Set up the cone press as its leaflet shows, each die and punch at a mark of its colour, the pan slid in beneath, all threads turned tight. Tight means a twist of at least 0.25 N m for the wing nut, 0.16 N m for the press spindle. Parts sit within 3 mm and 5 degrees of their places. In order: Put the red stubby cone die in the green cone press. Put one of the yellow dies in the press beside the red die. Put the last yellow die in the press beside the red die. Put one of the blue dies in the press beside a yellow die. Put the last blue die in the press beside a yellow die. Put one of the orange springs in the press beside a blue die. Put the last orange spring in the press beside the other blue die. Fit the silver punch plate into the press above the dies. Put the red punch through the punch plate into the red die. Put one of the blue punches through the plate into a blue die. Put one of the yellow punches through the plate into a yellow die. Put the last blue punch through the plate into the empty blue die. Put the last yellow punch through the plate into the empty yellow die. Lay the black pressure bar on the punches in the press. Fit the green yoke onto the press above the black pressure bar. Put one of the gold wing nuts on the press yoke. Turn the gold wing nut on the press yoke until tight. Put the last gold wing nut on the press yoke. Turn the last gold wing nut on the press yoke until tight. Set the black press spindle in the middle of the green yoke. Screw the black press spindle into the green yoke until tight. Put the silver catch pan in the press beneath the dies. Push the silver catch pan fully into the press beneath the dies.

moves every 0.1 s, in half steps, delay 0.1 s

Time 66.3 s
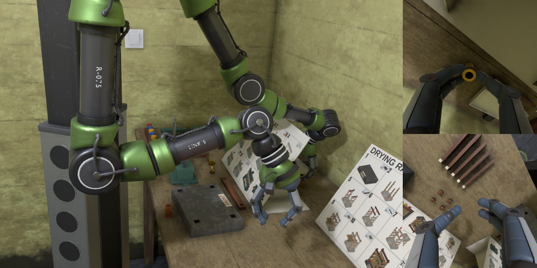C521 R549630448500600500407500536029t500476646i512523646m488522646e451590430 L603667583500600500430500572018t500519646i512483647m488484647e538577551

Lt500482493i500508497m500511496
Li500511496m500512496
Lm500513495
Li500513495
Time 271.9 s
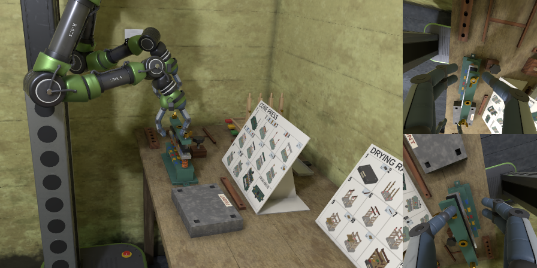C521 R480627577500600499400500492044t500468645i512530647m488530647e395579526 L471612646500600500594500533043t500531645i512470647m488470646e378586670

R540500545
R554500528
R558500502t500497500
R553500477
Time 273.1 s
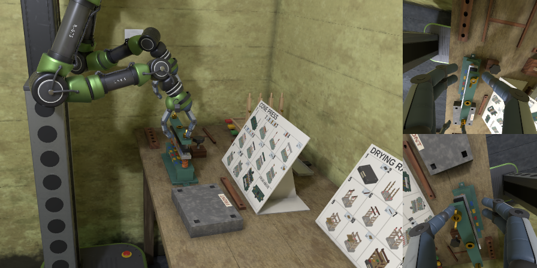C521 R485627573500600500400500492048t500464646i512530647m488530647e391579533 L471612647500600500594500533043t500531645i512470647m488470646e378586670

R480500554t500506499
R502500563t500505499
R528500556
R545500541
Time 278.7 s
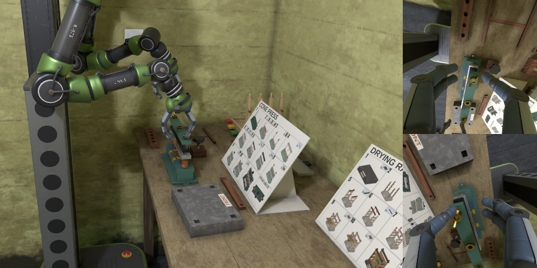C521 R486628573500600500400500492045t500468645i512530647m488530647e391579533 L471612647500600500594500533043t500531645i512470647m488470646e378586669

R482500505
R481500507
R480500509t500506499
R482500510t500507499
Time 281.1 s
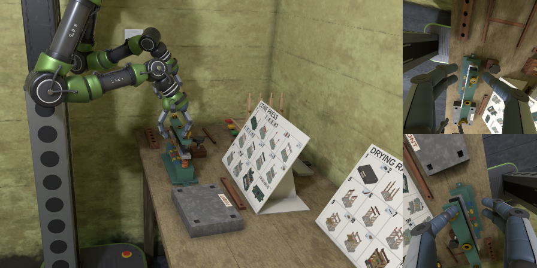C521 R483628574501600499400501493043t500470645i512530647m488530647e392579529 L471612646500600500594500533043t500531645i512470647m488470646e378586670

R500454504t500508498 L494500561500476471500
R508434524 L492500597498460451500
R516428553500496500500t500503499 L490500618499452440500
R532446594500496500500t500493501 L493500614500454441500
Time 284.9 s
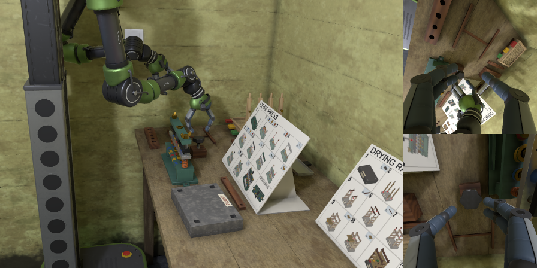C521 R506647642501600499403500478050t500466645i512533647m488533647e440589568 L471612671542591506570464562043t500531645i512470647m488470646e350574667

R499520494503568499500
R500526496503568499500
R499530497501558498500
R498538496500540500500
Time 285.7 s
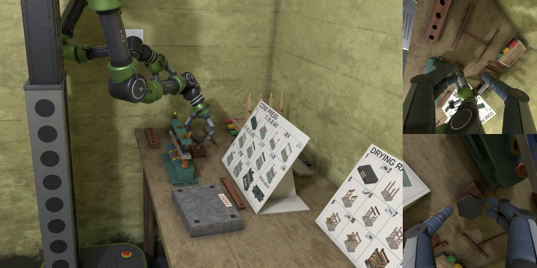C521 R506657641500600499403500526062t500460645i512539646m488539647e443587574 L471612671542591506570464562043t500531645i512470647m488470646e350574667

R498502499
hold
hold
Rt500504500i500496500m500496500
Rt500512500i500488500m500488500
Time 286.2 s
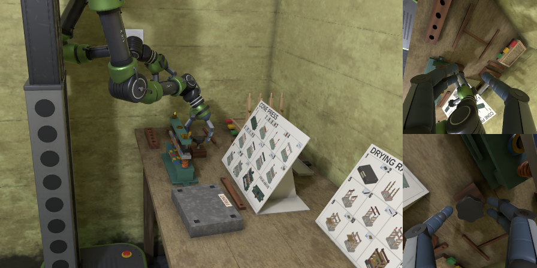C521 R506657641500600500403500526062t500460645i512539646m488539647e443587574 L471612671542591506570464562043t500531645i512470647m488470646e350574667

Rt500512500i500488500m500488500
Rt500512500i500488500m500488500
Rt500503499i500498499m500498499
Rt500511497i500493498m500492498
Rt500519493i500487496m500486496
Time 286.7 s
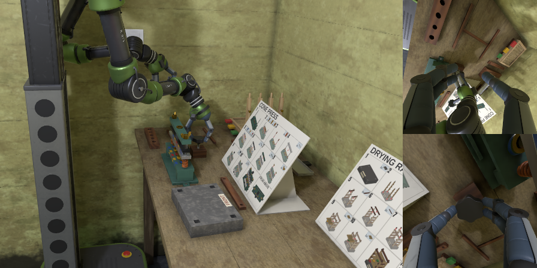C521 R506657641500600500403500526044t500469646i512530647m488530647e443587574 L471612671542591506570464562043t500531645i512470647m488470646e350574667

Rt500521493i500484496m500484496
Rt500522493i500482495m500482495
Rt500520494m500481495
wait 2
R499476497
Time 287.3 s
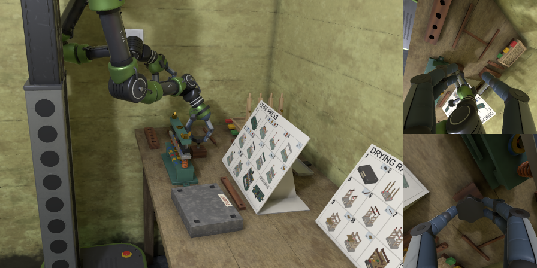C521 R506657641500600500403500526042t500471645i512530646m488530647e443587574 L471612671542591506570464562043t500531645i512470647m488470646e350574667

R499454497
R498432499
R499418497
R495396492
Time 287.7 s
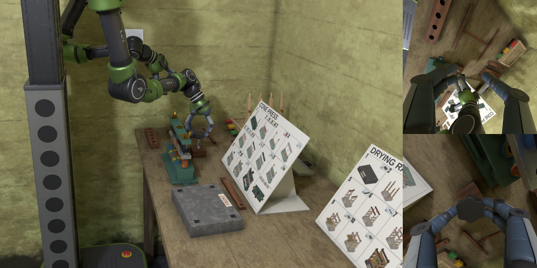C521 R506651641500600500403500526042t500471645i512530646m488530647e443587574 L471612671542591506570464562043t500531645i512470647m488470646e350574667

R491376485
R484360470
R474356452
R462364430
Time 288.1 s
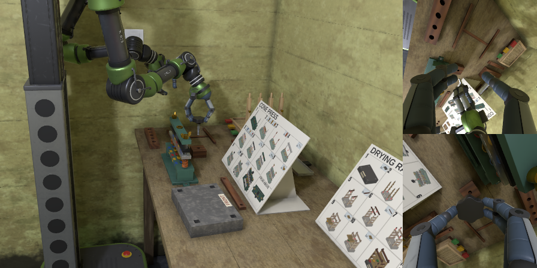C521 R505632639500600500403500526042t500471645i512530646m488530647e442588572 L471612671542591506570464562043t500531645i512470647m488470646e350574667

R451376411501500503500
R443394394
R435412379500502504500
R432432373
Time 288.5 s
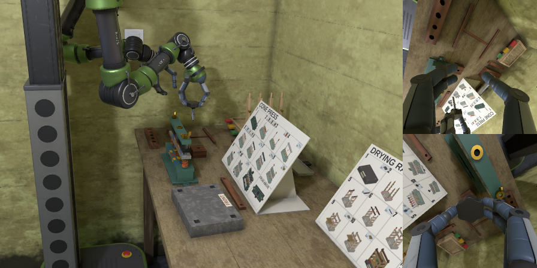C521 R498613626500600501403500526042t500471645i512530646m488530647e438589565 L471612671542591506570464562043t500531645i512470647m488470646e350574667

R433454375
R448492404
R465526439
R484534470499500502500
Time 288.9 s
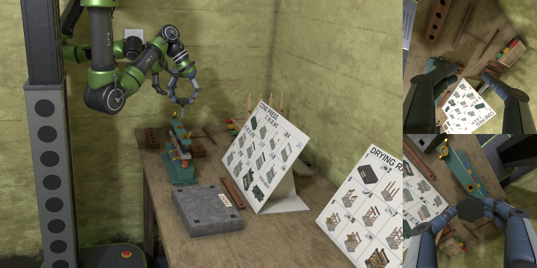C521 R488607609499600501404499527042t500471645i512530646m488530647e429590551 L471612671542591506570464562043t500531645i512470647m488470646e350574667

hold
hold
hold
hold
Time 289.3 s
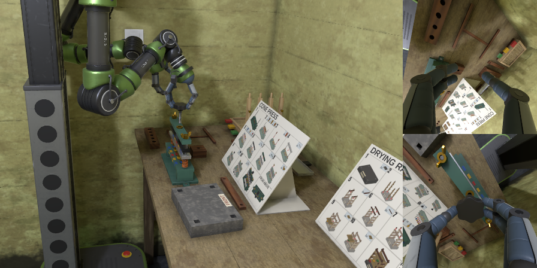C521 R487611606498600500404498527042t500471645i512530646m488530647e426590547 L471612671542591506570464562043t500531645i512470647m488470646e350574667

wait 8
R498502499
R498506499
R497510498
R497512498
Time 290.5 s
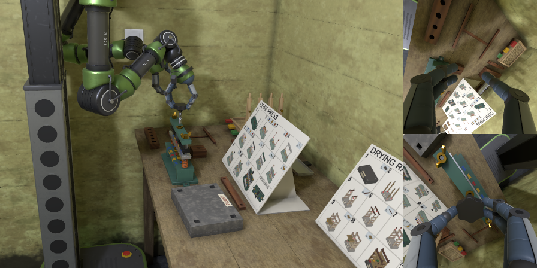C521 R487611606498600500404498527042t500471645i512530646m488530647e426590546 L471612671542591506570464562043t500531645i512470647m488470646e350574667

R497514498502502501500
R498514499
R499514497
R501514498500500500500
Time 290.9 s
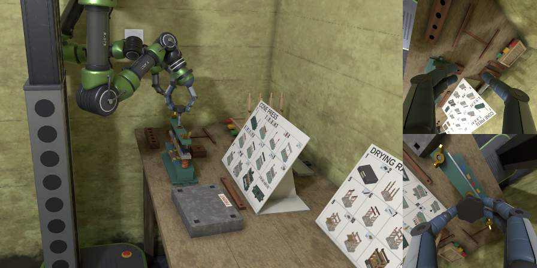C521 R486613606497600501404497527042t500471645i512530646m488530647e425590545 L471612671542591506570464562043t500531645i512470647m488470646e350574667

R500514500
R498516499
R498514499
R498514499
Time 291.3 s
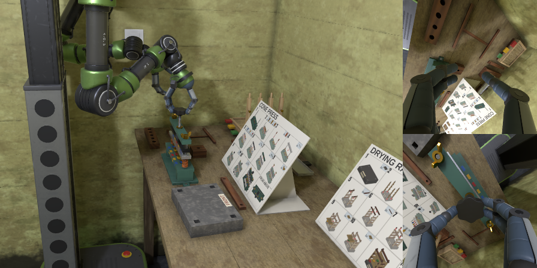C521 R487616606497600501404497527042t500471645i512530646m488530647e424590545 L471612671542591506570464562043t500531645i512470647m488470646e350574667

R498514499
R498514499
R498514499
R498514499
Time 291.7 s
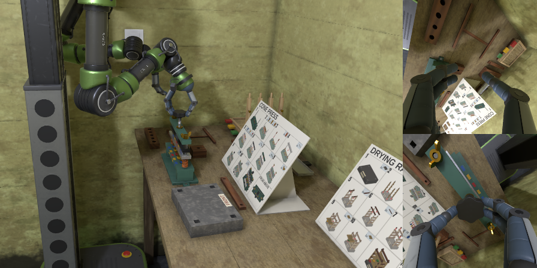C521 R487618606498600501404497527042t500471645i512530646m488530647e424590544 L471612671542591506570464562043t500531645i512470647m488470646e350574667

R498516499
R498516499
R498512499
hold
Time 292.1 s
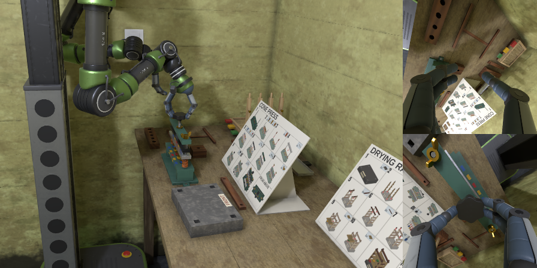C521 R487621606498600501404497527042t500471645i512530646m488530647e423589543 L471612671542591506570464562043t500531645i512470647m488470646e350574667

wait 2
R497502498t500510498i500491498m500490498
R496502500t500501500i500500501m500500501
R493502500t500499500i500502500m500502500
Rt500498500i500503500m500503500
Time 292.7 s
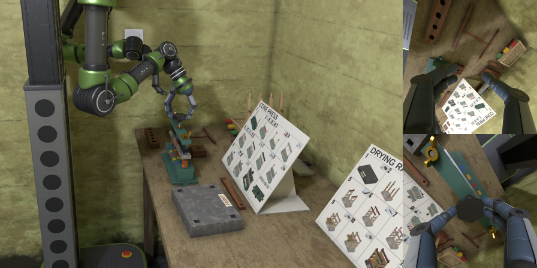C521 R486621606498600501404498527044t500469645i512530647m488531647e423589543 L471612671542591506570464562043t500531645i512470647m488470646e350574667

R493502500500500500500t500497500i500504500m500504500
R492500502t500493500i500508500m500508500 L498498499
R492500502t500483500i500515500m500515500
R492498502t500472499i500522500m500522499
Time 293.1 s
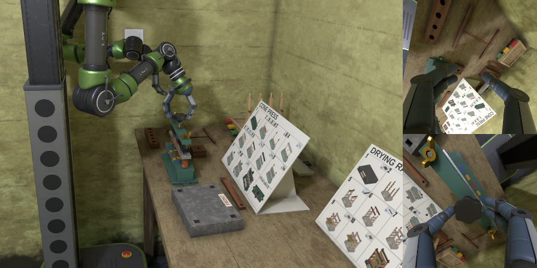C521 R486622606498600501404498527056t500463645i512536647m488536647e423589543 L471612671542591506570464562043t500531645i512470647m488470646e350574667

R492498502t500478500i500520500m500520500
R492498502498500499500t500489500m500513499
hold
R492500502
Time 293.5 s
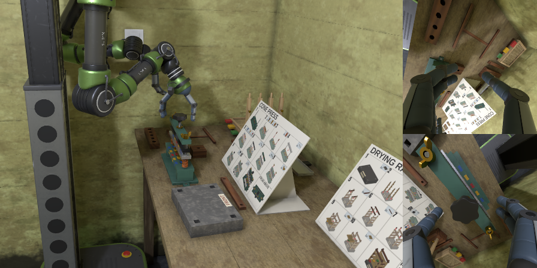C521 R484621607498600500404498527100t500440645i512557647m488557647e423589542 L471612671542591506570464562043t500531645i512470647m488470646e350574667

R492498502501500498500
R492498502
R492498502
R492500502
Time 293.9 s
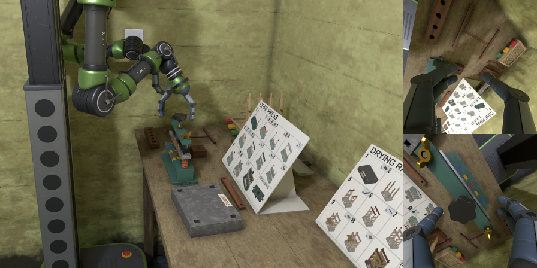C521 R483621607499600500404499527101t500440645i512558647m488558646e423589542 L471612671542591506570464562043t500531645i512470647m488470646e350574667

R492500502498500499500
R492500502
R492498502
R492498502
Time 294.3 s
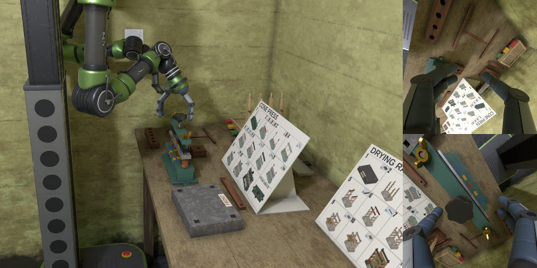C521 R482621608499600500404499527101t500440645i512558647m488558646e423589541 L471612671542591506570464562043t500531645i512470647m488470646e350574667

R492498502
R490500501501500498500
R493500500
hold
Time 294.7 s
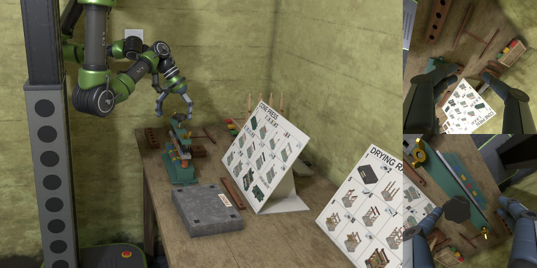C521 R481621608500600500404500527101t500440645i512558647m488558646e423589541 L471612671542591506570464562043t500531645i512470647m488470646e350574667

hold
hold
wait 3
R480500482
R461500468
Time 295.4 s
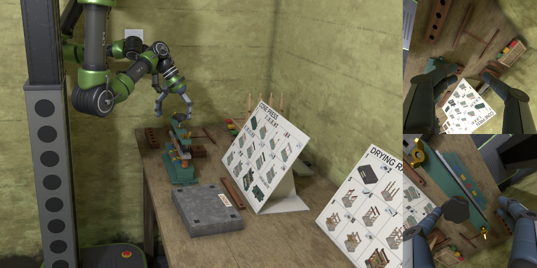C521 R480621608500600500404500527101t500440645i512558647m488558646e423589540 L471612671542591506570464562043t500531645i512470647m488470646e350574667

R441500466
R430500476
R428500501t500505501
R433498526t500507502
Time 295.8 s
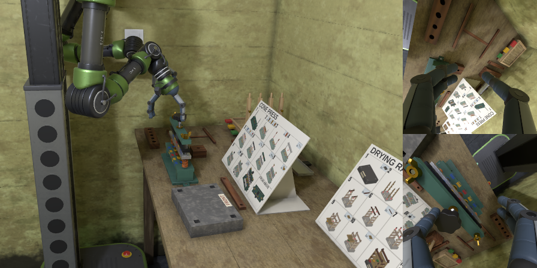C521 R471621603500600500404500528105t500436644i512558647m488558646e421587532 L471612670542591506570464562043t500531645i512470647m488470646e350574667

R449498553t500508502
R472500572t500507501
R503500580t500505501
R530502572t500499500
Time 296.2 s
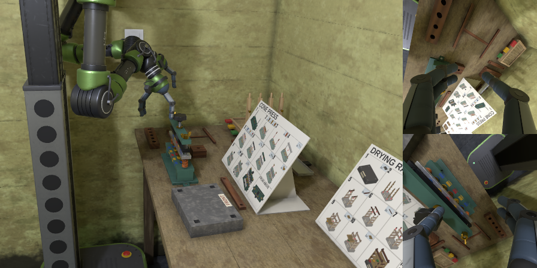C521 R465621610501600500404501529097t500444646i512558647m488558646e425588534 L471612670542591507570463562043t500531645i512470647m488470646e350574667

R551500547
R564500522t500495499
R568500491t500494499
R562500466500500500500t500493499
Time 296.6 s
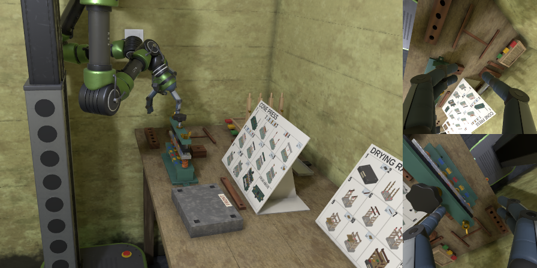C521 R472622618500600500404500527095t500446646i512558647m488558646e427590544 L471612671542591506570464562043t500531645i512470647m488470646e350574667

R544500443t500492498
R523502427t500492498
R492500424
R466500431
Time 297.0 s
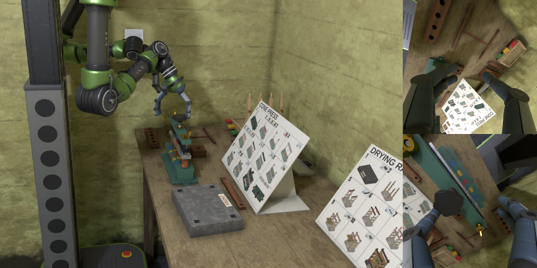C521 R479622611499600500404499527105t500436644i512558647m488558646e425589543 L471612671542591506570464562043t500531645i512470647m488470646e350574667

R443500451t500502501
R433500475t500505501
R432500506t500506502
R439500532t500508502
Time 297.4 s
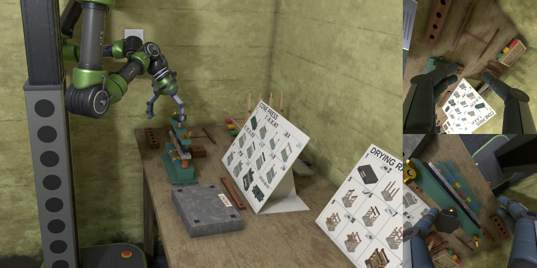C521 R471622603500600500404500528107t500434644i512558647m488558646e421588533 L471612670542591506570463562043t500531645i512470647m488470646e350574667

R456500557t500509502
R478500574t500509502
R509500582t500507501
R534502569
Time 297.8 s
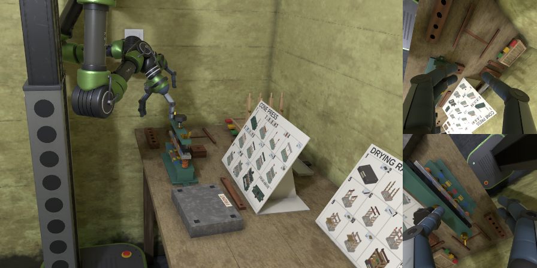C521 R465622610501600500404501529096t500445646i512558647m488558646e425588535 L471612670542591507570463562043t500531645i512470647m488470646e350574667

R554502545t500498500
R566500516t500496499
R566500486t500495499
R559500460t500493499
